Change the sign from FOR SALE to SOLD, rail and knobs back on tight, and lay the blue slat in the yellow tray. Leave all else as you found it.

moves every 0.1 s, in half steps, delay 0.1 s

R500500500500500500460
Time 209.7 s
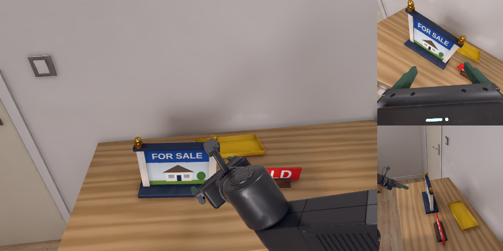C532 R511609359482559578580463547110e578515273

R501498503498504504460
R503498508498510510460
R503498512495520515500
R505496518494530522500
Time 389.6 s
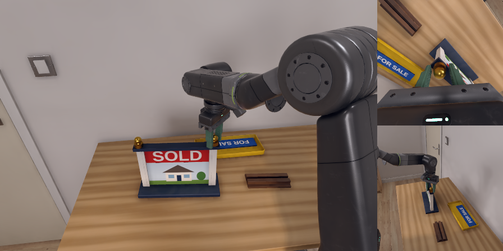C532 R518620406500600500445500416041e545528324

R502498496500390500500
R502498496500390500500
R502498496500388500500
R501498498500388500500
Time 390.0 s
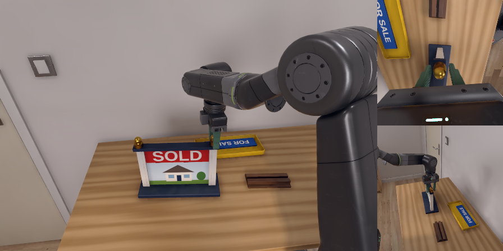C532 R518620406500600500524500403041e545528324

R503498499500388500500
R503498499499388502500
R501498498499388502500
R501498498502390501500
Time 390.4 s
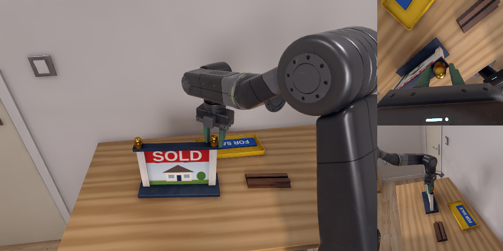C532 R518620406500600499588499452041e545528324

R502498496502396501460
R502498496500428500500
R501500498500472500500
R501500498500534500500
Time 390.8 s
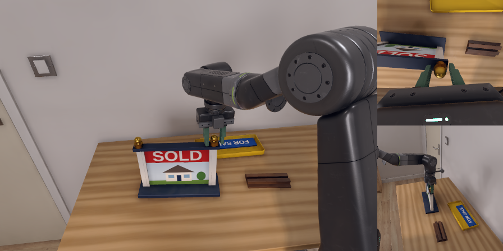C532 R518620406500600500598500520041e545528324

R501498498500584500500
R501498498500608500500
R501498498500612500500
R504498497500612500500
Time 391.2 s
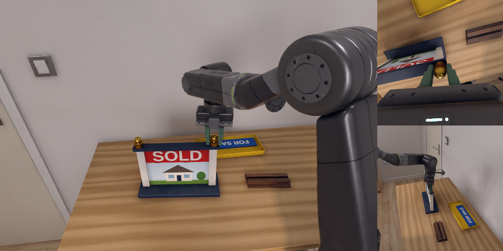C532 R518620406500600500593500463029e545528324

R504498497500612500500
R504498497500612500500
R504498497500612500500
R504498497500612500500
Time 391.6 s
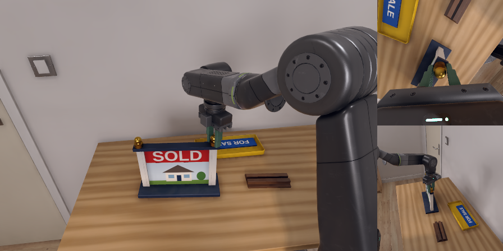C532 R517620406500600500545500411029e545528324

R504498497500610500500
R504498497500610500500
R504498497500612500500
R504498495500612500500
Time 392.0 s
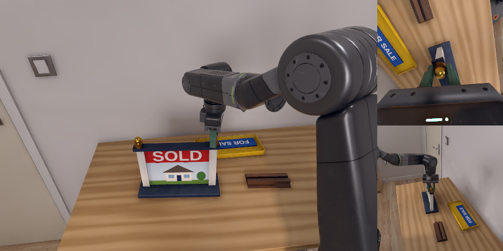C532 R517620406500600500466500406029e545528324

R503498495500612500500
R503498495498612499500
R503498495498612499500
R503498495498612499500
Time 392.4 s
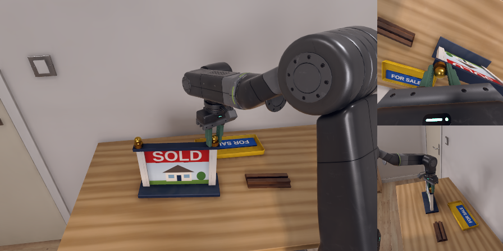C532 R518620406500600500404500471029e545528324

R503498495500612500500
R503498495500612500500
R503498495498610499500
R503498495498610499500
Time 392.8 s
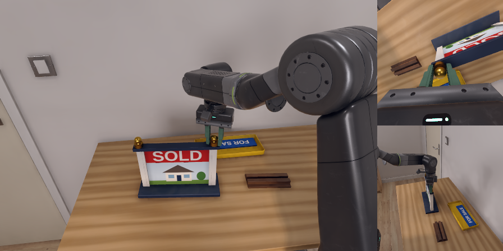C532 R518620406500600500409500541029e545528324

R502498496498612499500
R500498496500612500500
R500498496500612500500
R500498496500612500500
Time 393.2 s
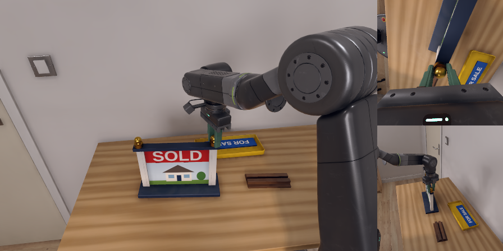C532 R518620406500600500468500595029e545528324

R500498496500612500500
R502498496500612500500
R502498496500604500500
R502498496500566500500
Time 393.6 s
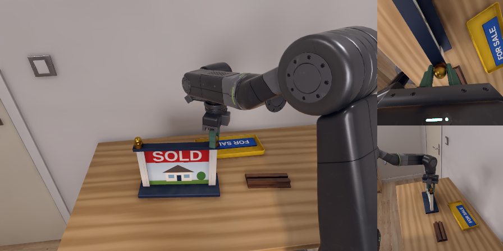C532 R518620406500600500548500588029e545528324

hold
hold
hold
R501498498500506500512
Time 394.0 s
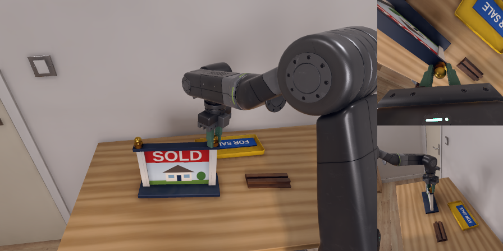C532 R518620406500600500571500570029e545528324

R501498498500504500500
R501498498500462500500
R501498498500416500500
R501498498500392500500
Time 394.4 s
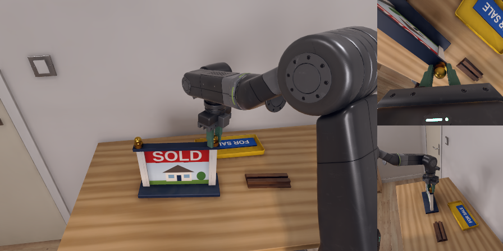C532 R518620406500600500565500576029e545528324

R502498496500388500500
R502500496499388502500
R501498498499388502500
R503498499500390500500
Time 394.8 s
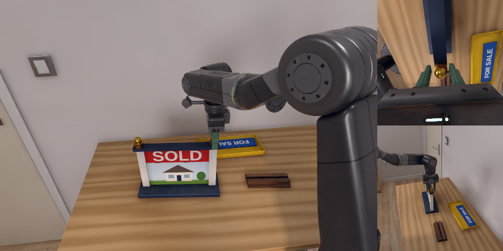C532 R518620406500600500490500600041e545528324

R503498499500390500500
R502498496500388500500
R502498496500388500500
R502498496500388500500
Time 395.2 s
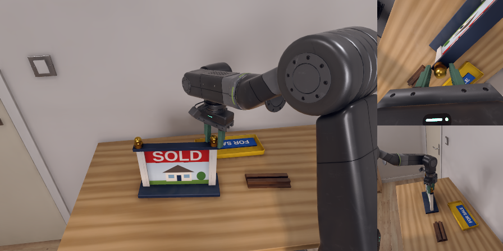C532 R518620406500600500421500561041e545528324

R501498498500388500500
R501498498500388500500
R501498498500390500500
R501498498500390500500
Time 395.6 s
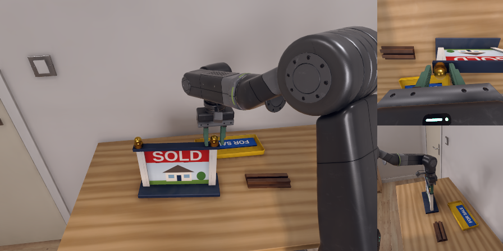C532 R518620406500600500401500483041e545528324

R503498499500388500500
R504498497500388500500
R502498496500388500500
R501498498500388500500
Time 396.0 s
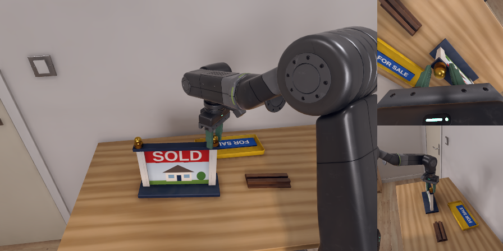C532 R518620406500600500454500411041e545528324

R501498498499388502500
R503498499499390502500
R504498497500390500500
R502498496500388500500
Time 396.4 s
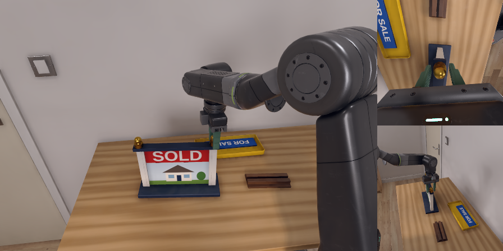C532 R518620406500600499524499403041e545528324

R502498496502388501500
R501498498502388501500
R501498498500388500500
R501500498500390500500
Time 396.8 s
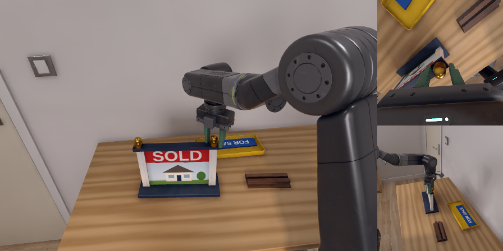C532 R518620406500600500588500452041e545528324

R501500498500396500460
R502498496500428500500
R501498498500472500500
R503498499500532500500
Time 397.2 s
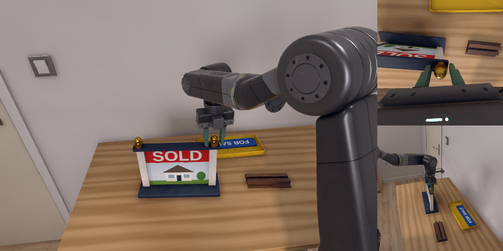C532 R518620406500600500598500520040e545528324

R501498498502582501500
R501498498502604501500
R501498498500608500500
R503498499500608500500
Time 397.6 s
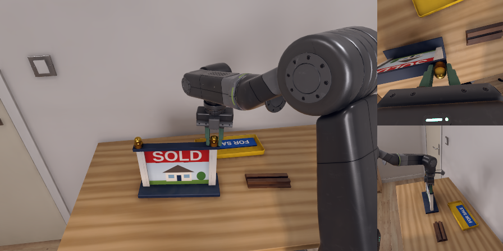C532 R518620406500600500597500475029e545528324

R503498499500608500500
R504498497500608500500
R504498497500606500500
R504498497500606500500
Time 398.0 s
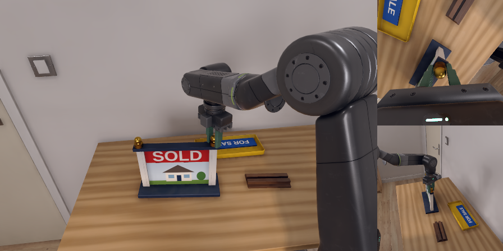C532 R517620406500600500541500409029e545528324

R504498497500608500500
R504498497500608500500
R504498495500608500500
R504498495500608500500
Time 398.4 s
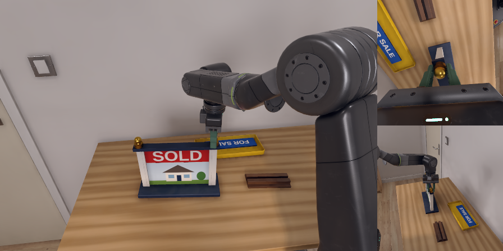C532 R517620406500600500473500404029e545528324

R504498495500608500500
R504498495500608500500
R503498495500608500500
R503498495500606500500
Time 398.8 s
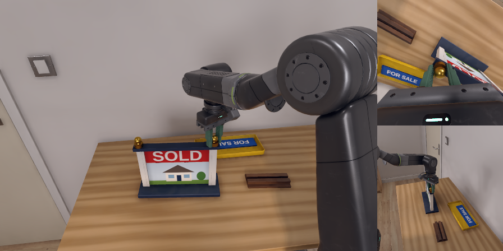C532 R517620406500600500413500452029e545528324

R503498495498606499500
R503498495498608499500
R503498495500606500500
R503498495500596500500
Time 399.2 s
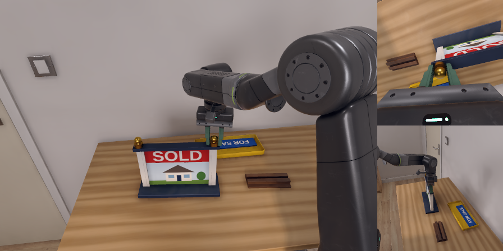C532 R518620407500600500404500528029e545528324

R501498494500584500500
R501498494498568499500
R500498496498552499500
R500498496500536500500
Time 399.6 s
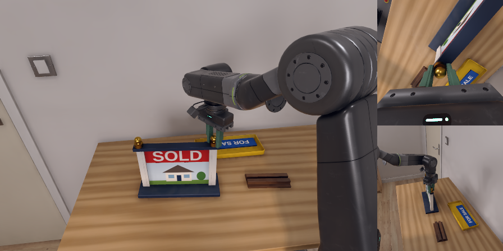C532 R518620406500600500439500579029e545528324

R500498496500524500500
R500498496500512500500
hold
hold
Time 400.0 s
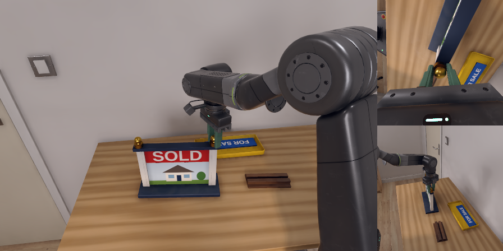C532 R518620406500600500455500589029e545528324

R500498496499520502500
R500498496499536502500
R500498496500528500500
hold
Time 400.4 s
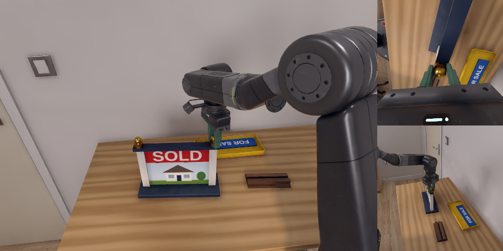C532 R518620406500600500467500595029e545528324

hold
hold
R502498496499518502500
R502498496500534500500
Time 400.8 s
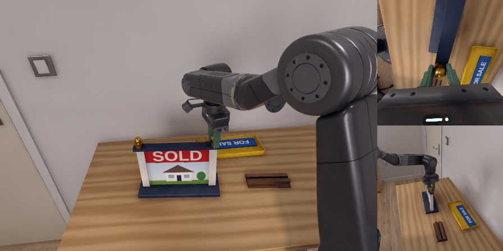C532 R517620406500600500472500596029e545528324

R504498497500526500500
hold
R504498497500504500500
hold
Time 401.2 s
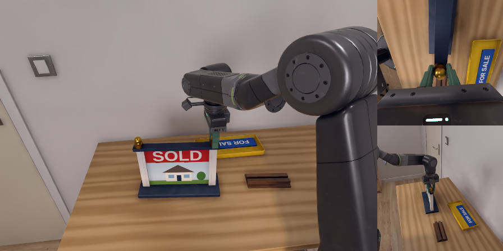C532 R517620406500600500488500599028e545528324

hold
R504498497500520500500
R504498497500538500500
R504498497500530500500
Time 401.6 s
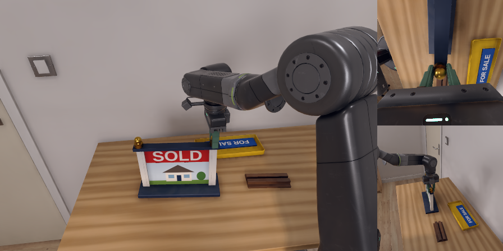C532 R517620406500600500497500600029e545528324

R502498496
hold
hold
R502498496500504500526
hold
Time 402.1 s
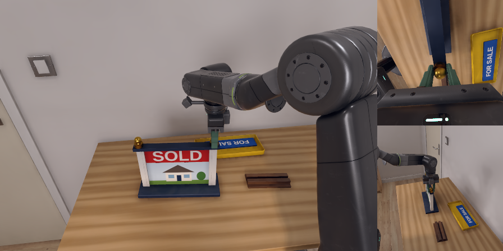C532 R518620406500600500505500600029e545528324

hold
hold
hold
hold
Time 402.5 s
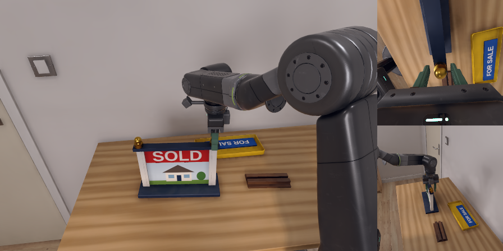C532 R518620406500600500506500600055e545528324

R501488498
R501468498
R501454498
R503456499
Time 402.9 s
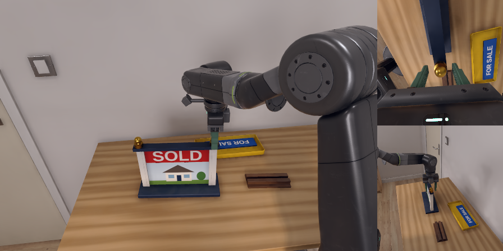C532 R518617406500600500506500600055e546528323

R503462499505496504540
R500468500512490508540
R496468498518486513540
R493466497524484516540
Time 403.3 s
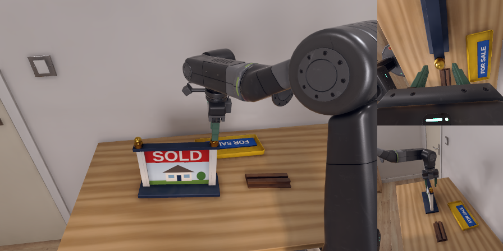C532 R517609406497600504503496600055e548526319

R493464492528482515540
R490464489530482516523
R485468484532482517500
R482472478533482515500
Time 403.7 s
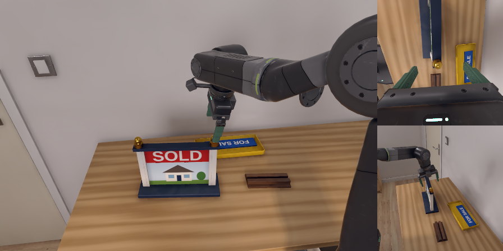C532 R515601405482595524491474596110e556519305

R481474474532482513500
R481474471532482513500
R481474471532482511500
R482476472532484511500
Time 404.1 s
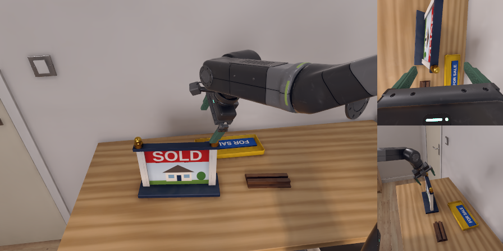C532 R511597400471586541483453587110e561517295

R485480475527488508500
R489484481519492507500
R494490490512494503500
hold
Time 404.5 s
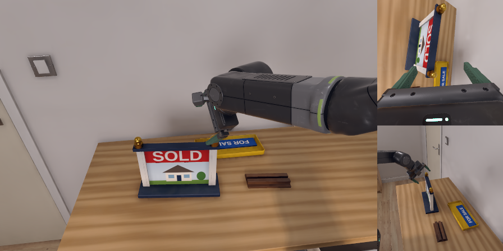C532 R508592395461575554479436574110e566515285

R501500498502500501500
R501500498
hold
hold
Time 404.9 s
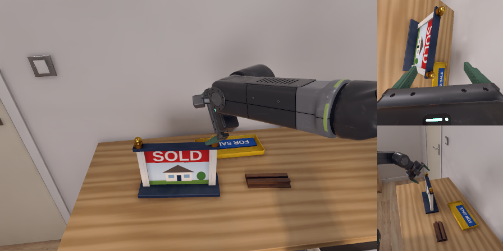C532 R507592395460573555479434572110e567515284

hold
hold
R501500503
hold
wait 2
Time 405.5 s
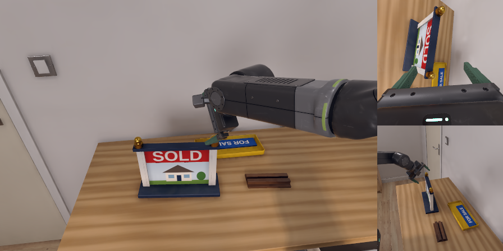C532 R507592395460573555479434572110e566515285

hold
hold
hold
hold
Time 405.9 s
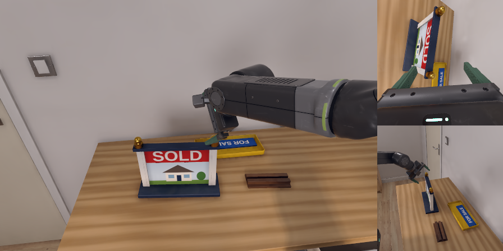C532 R507592395460573555479434572110e566515285

hold
hold
hold
hold
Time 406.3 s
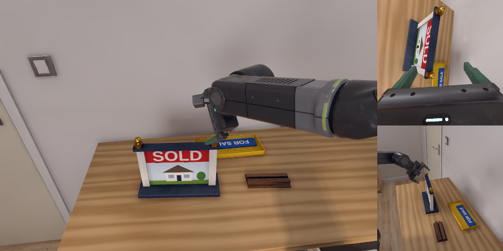C532 R507592395460573555479434572110e566515285

done
